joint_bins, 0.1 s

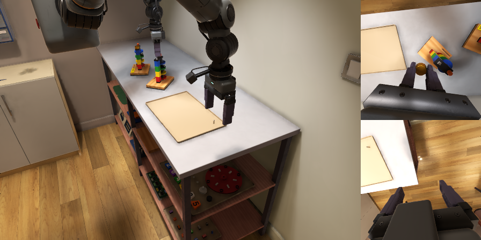R joints -14 124 -18 115 -46 17 120, 346 -523 258, 0 0 -100, 0 -100 0, 94. L joints 102 38 -113 118 -72 1 153, 411 175 224, 0 0 -100, 27 96 0, 28. Torso joints 728. Base. Camera -34 -1074 686, 34 75 -57, 90 -43 -3

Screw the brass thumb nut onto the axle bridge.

128 128 128 128 128 128 128 255 128 128 128 128 128 128 128 2 128 130 141 128
